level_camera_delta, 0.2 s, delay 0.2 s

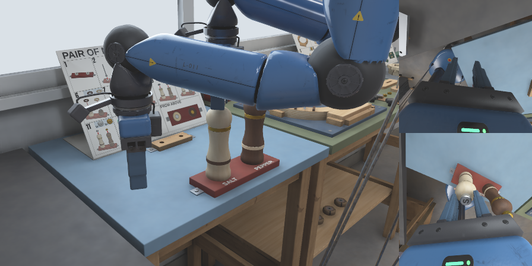R 42 235 763, 0 100 0, 21 0 98, 37. L -112 322 591, 0 100 0, -24 0 97, 37. Base. Camera 422, 0 38 93, 100 0 0

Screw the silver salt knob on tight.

R500500500500498500477 L500500500 B500500500
